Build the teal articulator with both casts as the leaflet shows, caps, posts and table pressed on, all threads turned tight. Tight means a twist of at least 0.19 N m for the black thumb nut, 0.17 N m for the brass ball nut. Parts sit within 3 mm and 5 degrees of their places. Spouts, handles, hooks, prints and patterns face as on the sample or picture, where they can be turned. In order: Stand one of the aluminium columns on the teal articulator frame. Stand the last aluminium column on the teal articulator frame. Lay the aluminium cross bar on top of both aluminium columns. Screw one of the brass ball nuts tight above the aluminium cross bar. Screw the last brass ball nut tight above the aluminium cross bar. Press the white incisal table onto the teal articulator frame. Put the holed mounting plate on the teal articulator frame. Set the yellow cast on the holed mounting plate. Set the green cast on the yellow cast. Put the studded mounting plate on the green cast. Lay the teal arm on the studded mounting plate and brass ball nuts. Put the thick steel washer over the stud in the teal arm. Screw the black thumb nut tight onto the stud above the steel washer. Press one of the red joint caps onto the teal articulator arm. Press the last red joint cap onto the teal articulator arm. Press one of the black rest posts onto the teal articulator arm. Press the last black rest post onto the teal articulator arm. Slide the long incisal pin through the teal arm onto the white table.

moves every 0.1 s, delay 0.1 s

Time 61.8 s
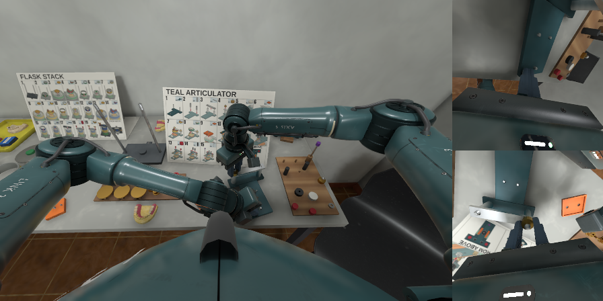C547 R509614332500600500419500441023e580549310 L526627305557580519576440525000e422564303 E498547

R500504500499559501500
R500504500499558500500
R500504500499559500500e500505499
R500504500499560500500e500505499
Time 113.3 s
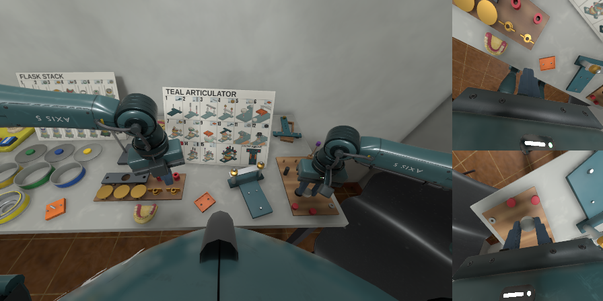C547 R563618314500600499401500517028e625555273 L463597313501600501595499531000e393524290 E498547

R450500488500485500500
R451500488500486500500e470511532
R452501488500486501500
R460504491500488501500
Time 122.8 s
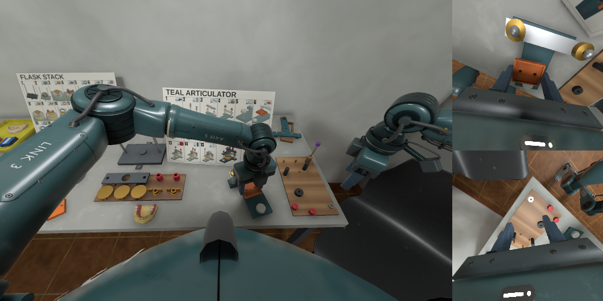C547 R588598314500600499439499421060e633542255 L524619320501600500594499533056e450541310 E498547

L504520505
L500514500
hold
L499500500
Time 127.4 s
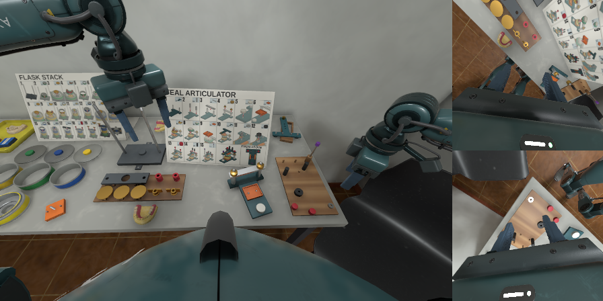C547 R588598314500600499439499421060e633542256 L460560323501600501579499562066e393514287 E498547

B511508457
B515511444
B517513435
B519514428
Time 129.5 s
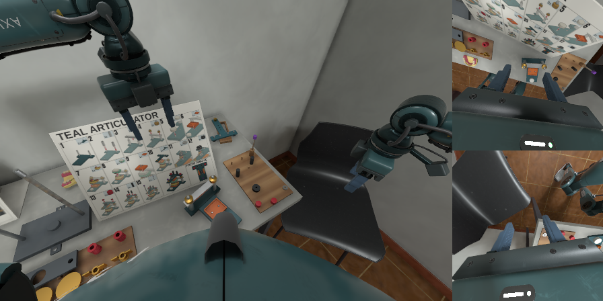C547 R591599310500600499436499424060e634542249 L464560325501600501581499558066e396514292 E501546

E582491
E557494
hold
hold
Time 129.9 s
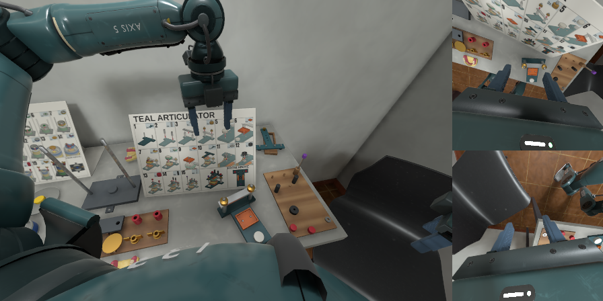C544 R613599277499600499414499448060e634543205 L496561332501600500596499529066e421515322 E520544

hold
hold
hold
hold
L481500511500492500519
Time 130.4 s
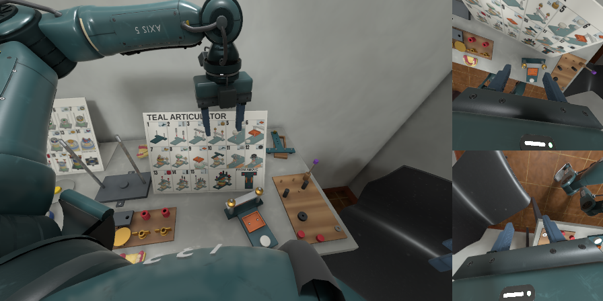C544 R614599272499600499412499452060e633543200 L501561332501600500597499525066e425515325 E522544

L462501521500485500500
L451501527500481500500
L453501526500481500500
L454501526500481500500
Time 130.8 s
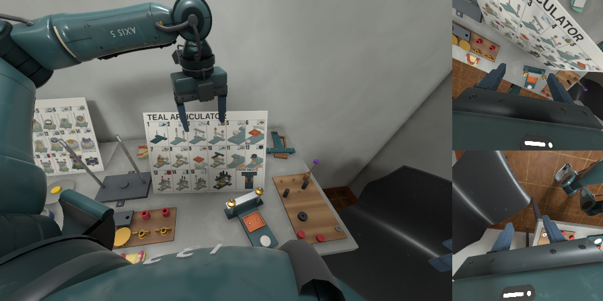C544 R614599272499600499412499452060e633543200 L486561340501600500590499544085e415518321 E522544

L453501526500481501500e472507483
L453501526500481501500e475506483
L453500527500481500500e479507485
L454500527500482500500
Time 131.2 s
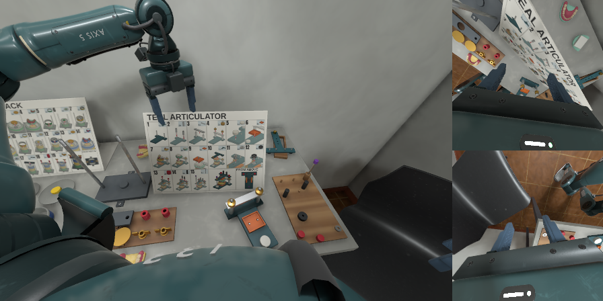C544 R614599272499600499412499452060e633543200 L466562351501600500574499567085e403522314 E522544

L454501526500482501500
L453501526501482501500
L453501527501481501500
L454500526500481500500
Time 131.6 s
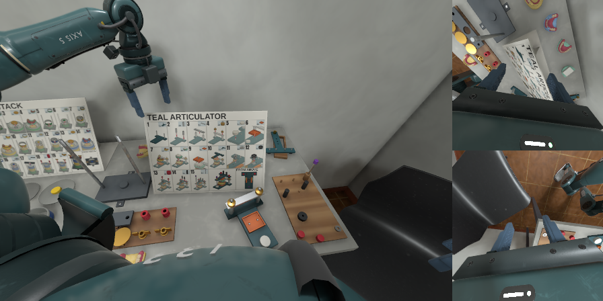C544 R614600272499600499412499452060e633543200 L446562363501600501554499584085e396525309 E522544

L453501526500481500500
L453501527501482501500
L454501526500482501500e502496501
L457504525500482501500
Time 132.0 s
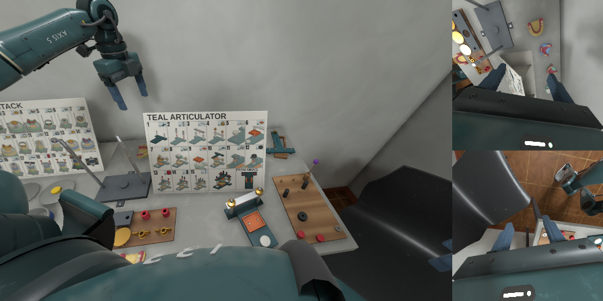C544 R614600272499600499412499452060e633543200 L427562374501600501529499596085e394527308 E522544

L461507523501482500500
L469517518501483501500
L477526513501483501500
L487536508500484501500
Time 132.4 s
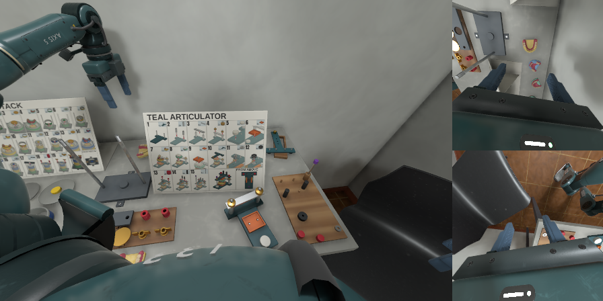C544 R614599272499600499412499452060e633543200 L411567382500600501503499600085e396527309 E522544

L494544504500486500500
L498548501500488500500
L499549500501490500500
L500547500501493500500
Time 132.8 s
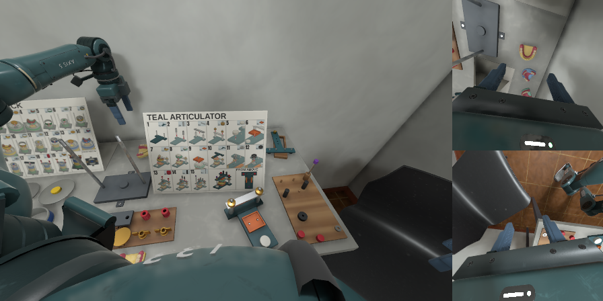C544 R614599272499600499412499452060e633543200 L409586384500600500483500599085e395532310 E522544

L501546499500495500500
L500544499
L500544499
L500544500e505509504
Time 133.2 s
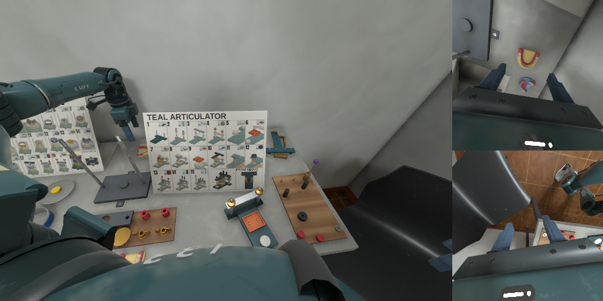C544 R614599272499600499412499452060e633543200 L409605384500600500477500597085e395537310 E522544

L500541500e507509506
L500525500
L500510500
hold
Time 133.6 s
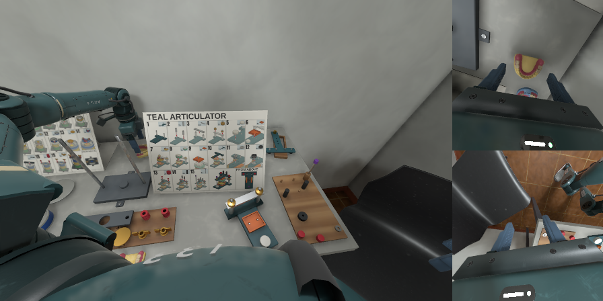C544 R614599272499600499412499452060e633543199 L409619384500600500477500597085e398541312 E522544

L500499500
hold
hold
L500507500
L499515501501501500500
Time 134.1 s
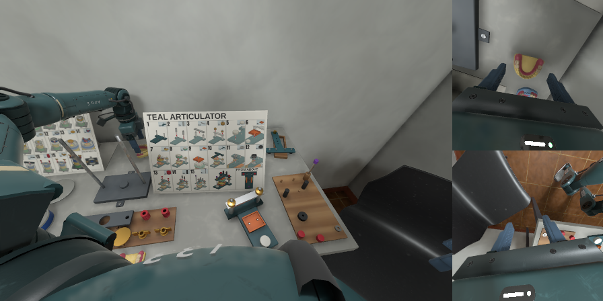C544 R614599272499600499412499452060e633543200 L409619384500600501477499597085e398541312 E522544

L499521501
L499521500
L500517500
L500513500
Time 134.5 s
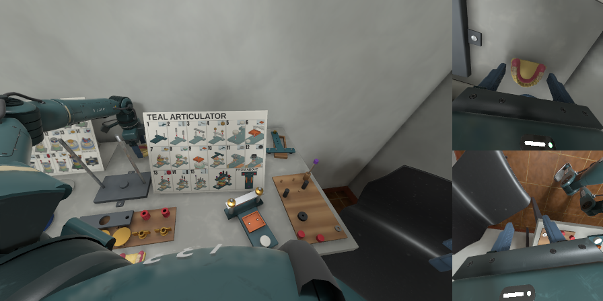C544 R614599272499600499412499452060e633543200 L408627384500600501478499598085e399544314 E522544

L500507500
hold
hold
L500500500500500500460
L500500500500500500460
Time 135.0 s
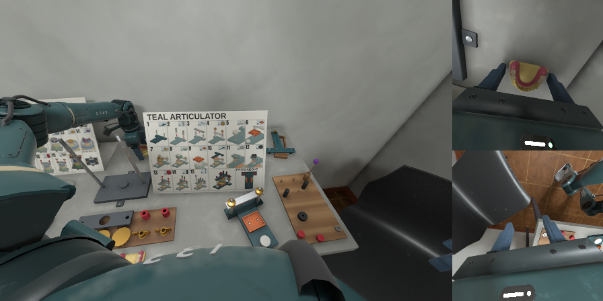C544 R614599272499600499412499452060e633543200 L409630384500600501478499598085e400545314 E522544

L500500500500500500460
L500500500499500500460
L500500500499500500490
L500500500500500500490
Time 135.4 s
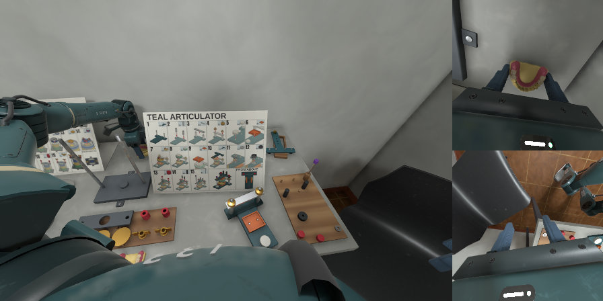C544 R614599272499600499412499452060e633543200 L408630384500600501478499598069e401545315 E522544

L500498500500500500490
L500487500
L500474500
L500461500
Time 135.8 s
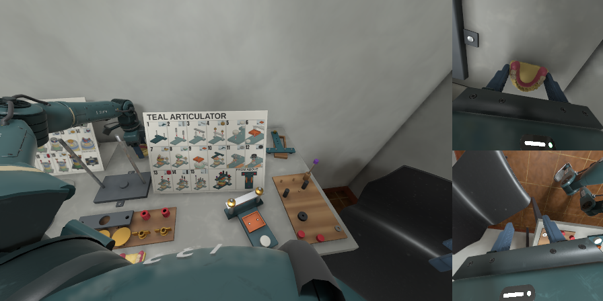C544 R614599272499600499412499452060e633543200 L409628384500600501478499598069e400545314 E522544

L500452500
L501446500
L501445500
L500445500500500500500e496482495
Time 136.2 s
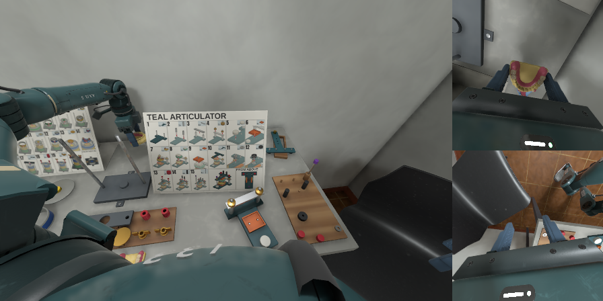C544 R614599272499600499412499452060e633543200 L409609384500600501478499598069e396539311 E522544

L500445501
L500444500
L500444500
L500445501500502500500
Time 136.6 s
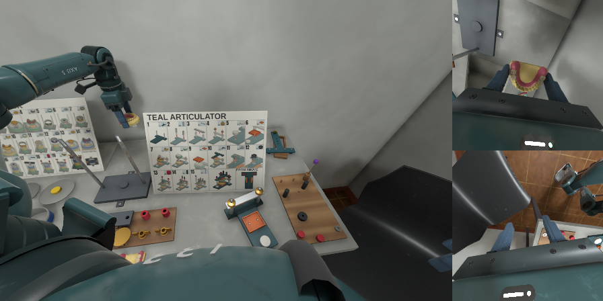C544 R614599272499600499412499452060e633543200 L408586384500600501478499598069e394532309 E522544

L501446500500504500500
L506452496500506500500
L514461491500508500500
L527477483500511500500
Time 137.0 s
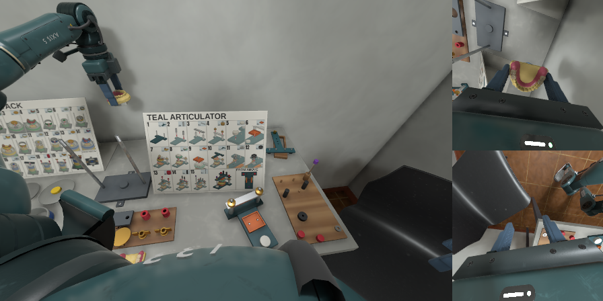C544 R614599272499600499412499452060e633543200 L409563383501600501483499599069e396526310 E522544

L538490475500513500500
L544498470499513500500
L546500469499513500500e494499493
L547501469499514499500
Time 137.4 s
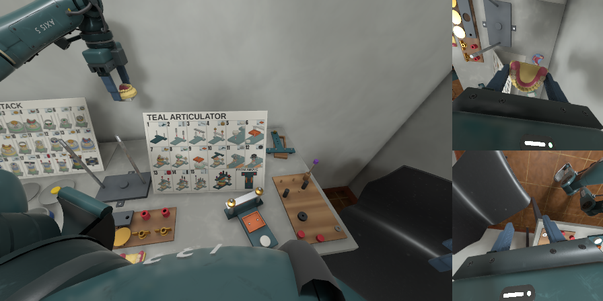C544 R614599272499600499412499452060e633543200 L423557374500600502500498600069e394526307 E522544

L547501468500514499500
L546504468500514499500
L546508469499514499500
L545514470499514499500
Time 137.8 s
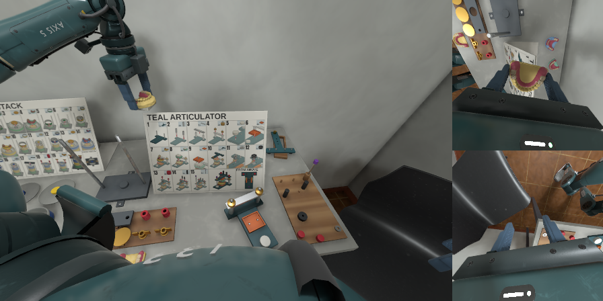C544 R614600272499600499412499452060e633543200 L443557361500600502520498598069e393525307 E522544

L544519471499514500500
L543521471500515500500e510496509
L543523471499515499500
L543523471499514499500
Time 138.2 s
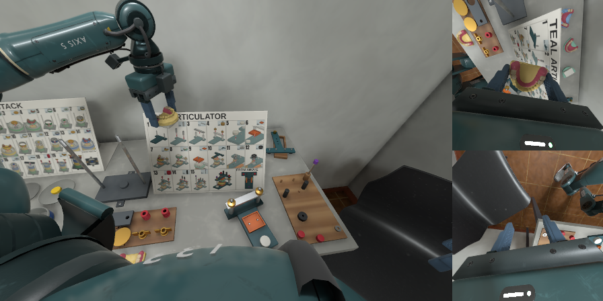C544 R614599272499600499412499452060e633543200 L461564348500600502540499592069e397525310 E522544

L542523471499514499500
L542523471500515499500
L542523472500515500500e529497520
L542523472500515500500e532495520
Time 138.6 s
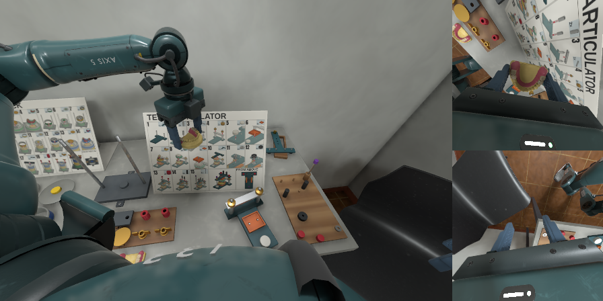C544 R614599272499600499412499452060e633543200 L479574336501600501559499581069e405524317 E522544

L542523472500514499500
L542522472500514499500
L541522472500515500500
L542523472500515500500
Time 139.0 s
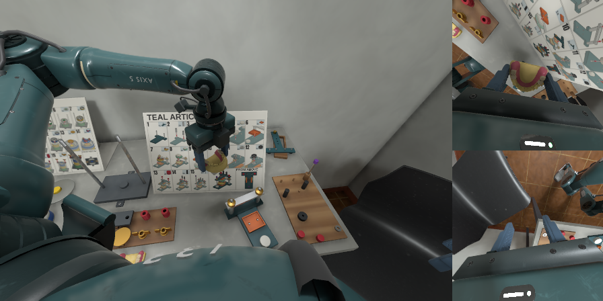C544 R614599272500600499412499452060e633543200 L496584324501600501574499567069e420523325 E522544

L541523473500514499500
L538524475500513499500e546508510
L533526478500511500500e543510507
L526530482500509500500e537513504
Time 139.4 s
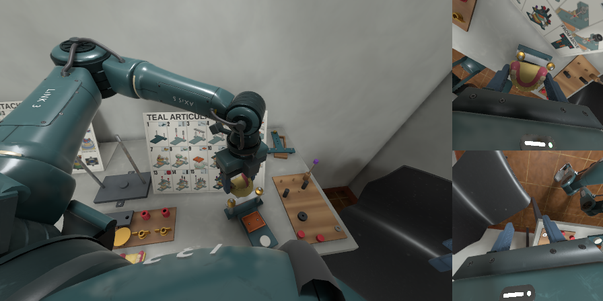C544 R614599272500600499412499452060e633543200 L513594313501600501587499550069e441526331 E522544

L518533488500506499500
L510537493
L506539496
L504540497
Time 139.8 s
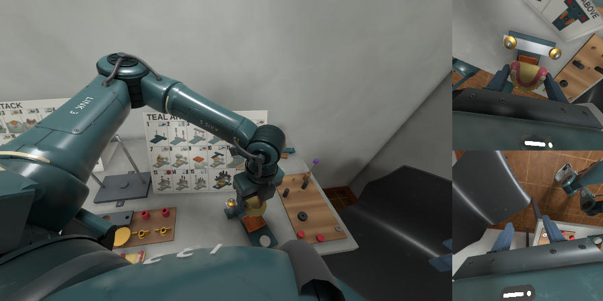C544 R614599272499600499412499452060e633543200 L522608307501600501591499542069e453533333 E522544

L503538498500500500500
L501524499
hold
hold
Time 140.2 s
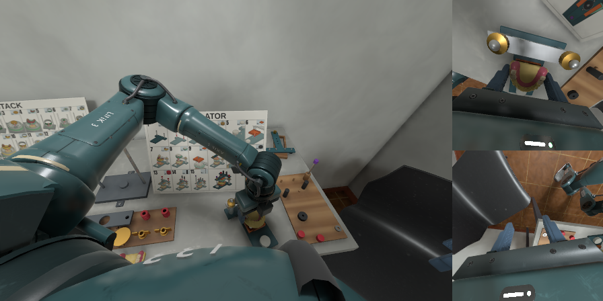C544 R614599272499600499412499452060e633543200 L523622306501600501591499542069e457542332 E522544

L500499500
hold
hold
L500502499500499501500
L500504498
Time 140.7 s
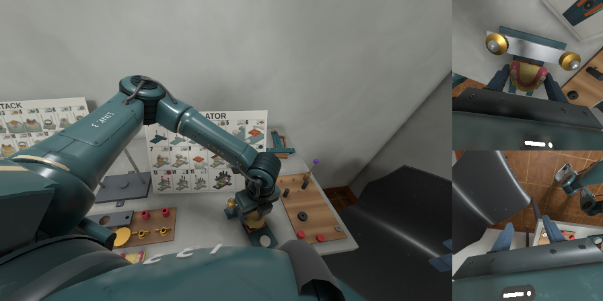C544 R614599272499600499412499452060e633543200 L523622306501600501591498542069e457542333 E522544

L500506499
L500506500
L500507500
L500506499
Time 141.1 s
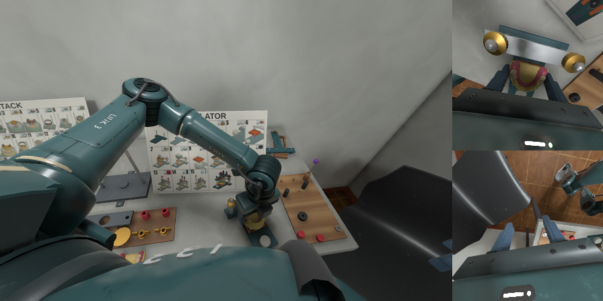C544 R614599272499600499412499452060e633543200 L523625306500600501590499543069e457543332 E522544

L500504499
hold
hold
L500502500
L500501500500500500510
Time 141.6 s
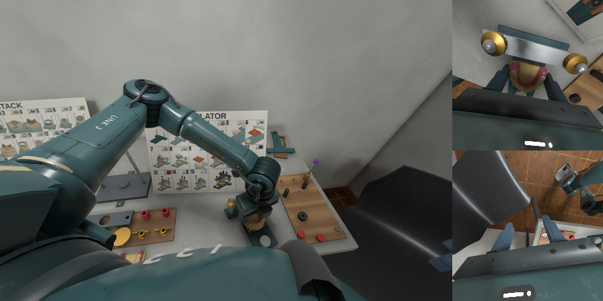C544 R614599272499600499412499452060e633543200 L523625306501600502590499543069e458544332 E522544

L500500500
hold
hold
L500497500
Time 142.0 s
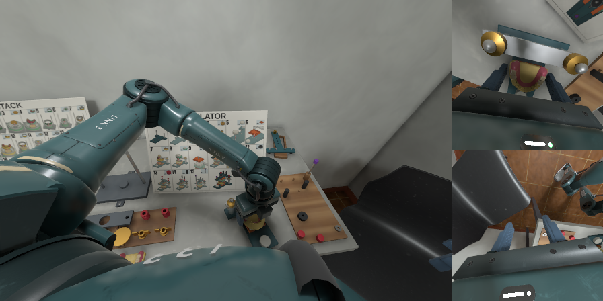C544 R614599272499600499412499452060e633543200 L523625306501600502590499543079e458544332 E522544

L500482500
L500465500500499500500
L497456502500498500500e490471501
L492456504500496500500
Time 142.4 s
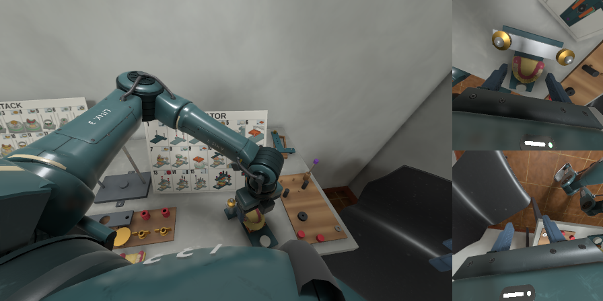C544 R614599272499600499412499452060e633543200 L523616306501600502590498544079e456540333 E522544

L483459509500491500500
L475463512500487501500
L468464515500483501500
L465465517500482500500
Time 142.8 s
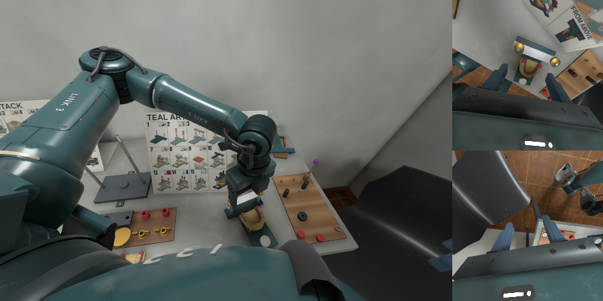C544 R614599272499600499412499452060e633543200 L515599310501600502583499556079e447529332 E522544

L463465518500481500500
L463466517499481501500
L464466517499481501500
L464465518500481501500e459488481
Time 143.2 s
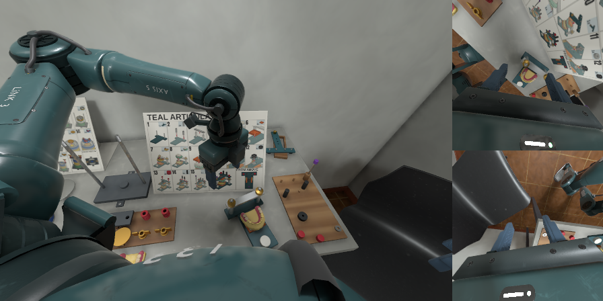C544 R614599272499600499412499452060e633543200 L500584317500600501565499576079e427523328 E522544

L464465518501481501500e462490480
L464466517500481501500e465492479
L464466517500481500500
L466468516500482500500
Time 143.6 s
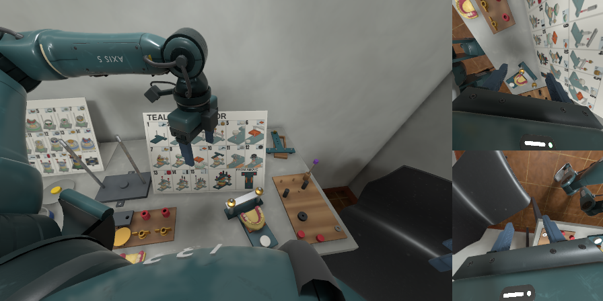C544 R614599272499600499412499452060e633543200 L484569325500600501541499591079e411519320 E522544

L478480510500489501500
L492493504500496501500
L500499501
hold
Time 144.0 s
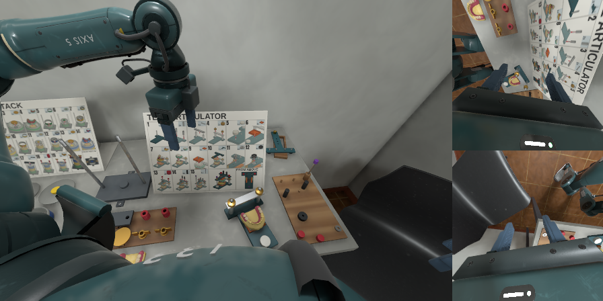C544 R614599272499600499412499452060e633543200 L477562328500600501528499596079e403519314 E522544

hold
B500500493
B500500480
B499500464
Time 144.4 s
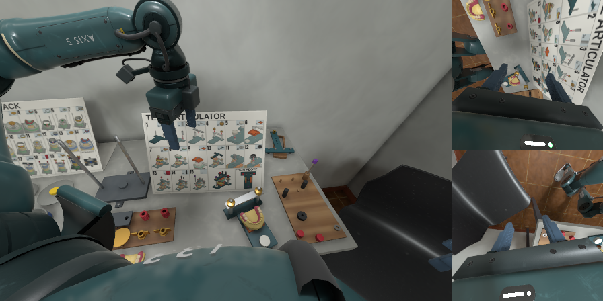C544 R614599272500600499412499452060e633543201 L477562328500600501528499596079e403519313 E522544

B499500451
B499500439
B500500431
B499500426
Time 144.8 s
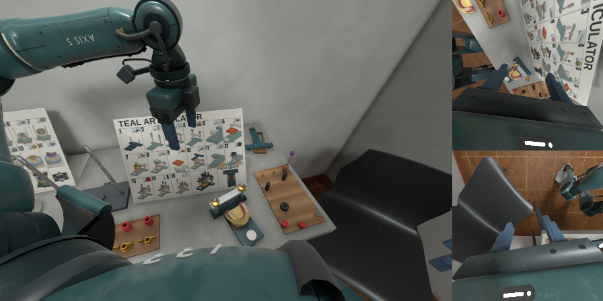C544 R614599272500600499412499452060e633543203 L477562328499600501529499596079e401519312 E522544

B499500425
B499500425
B499500428
B499500436
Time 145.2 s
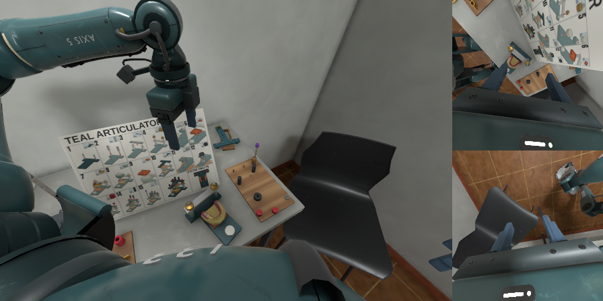C544 R614599272499600499412499452060e633543203 L477562328499600501528499596079e401519312 E522544

B500500446
B500500459
B500500473
B500500488
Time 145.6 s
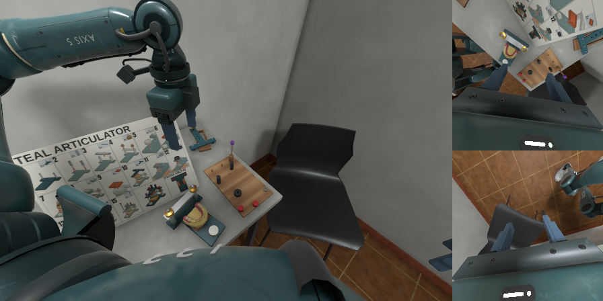C544 R614599272499600499412499452060e633543201 L477562328499600501528499596079e403519313 E522544

hold
hold
hold
hold
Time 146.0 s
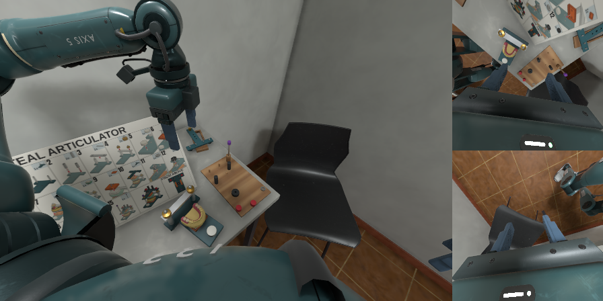C544 R614599272499600499412499452060e633543200 L477562328499600501528499596079e404519314 E522544

E502500
E517500
E545500
E575500
E592500
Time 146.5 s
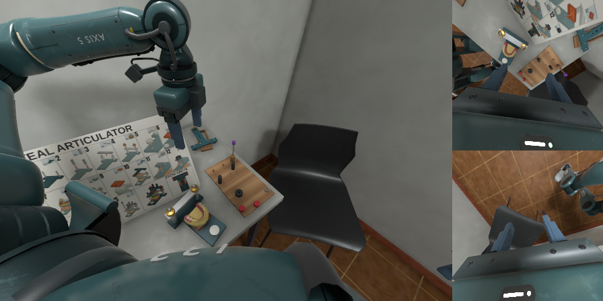C544 R617599265499600499410499457060e631543192 L483562330500600501534499594079e409519320 E525544

E586500
E560500
hold
hold
